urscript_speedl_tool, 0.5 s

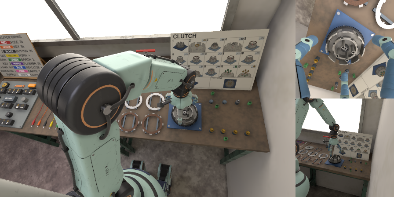R 31 689 311, 0 100 0, 15 0 99, 120, tips 0 -67 147, 59 34 146, -59 34 146. Base. Camera 810, -16 87 47, 98 18 0

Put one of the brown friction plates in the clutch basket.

speedl(in_tool([0.106, -0.037, 0.021, 0.00, 0.00, 0.00]), a=5)
rq_move(41)
set_thumb([0.000, 0.000, 0.000])
set_index([0.000, 0.000, 0.000])
set_middle([0.000, 0.000, 0.000])
set_base([0.000, 0.000, 0.000])
